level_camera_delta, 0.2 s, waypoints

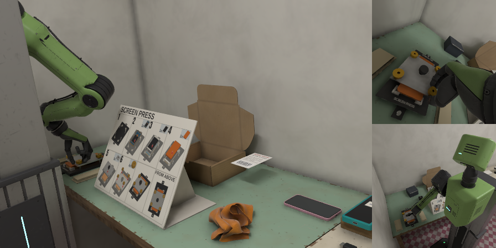R -468 478 1404, -5 100 -7, 84 8 53, 28, tips 14 26 125, 24 68 125, 7 69 126, -10 40 64. Base. Camera 528, -3 26 97, 99 10 0

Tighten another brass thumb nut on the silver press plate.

R499501500498469504489t501506500i500495500m500494500r500500501 B500500500
